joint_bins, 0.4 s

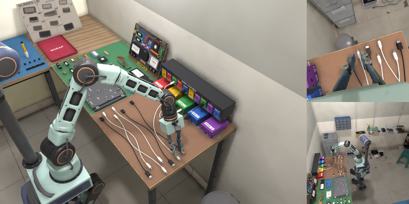R joints -12 29 -36 102 -3 48 74, 492 -232 56, -1 -34 -94, -100 3 0, 21. Torso joints 234. Base. Camera -32 -771 1082, 42 59 -69, 80 -59 -1

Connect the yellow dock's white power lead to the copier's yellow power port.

131 133 132 137 129 112 122 40 128 128 128 128
